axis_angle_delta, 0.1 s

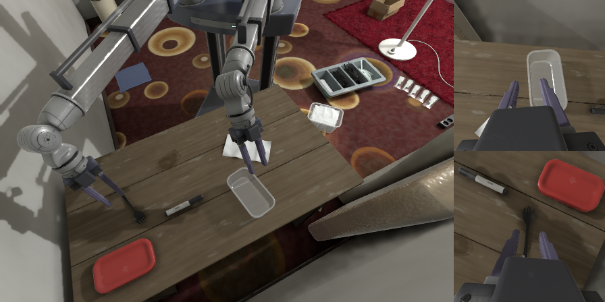R 943 -47 114, 15 33 -93, 90 -43 0, 33. L 731 328 140, 37 42 -83, 81 -59 7, 36. Camera 1003 370 696, -45 -22 -86, -33 94 -7

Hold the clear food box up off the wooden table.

right position: 0.0 0.0 -2.8
left position: 0.1 0.0 -2.8
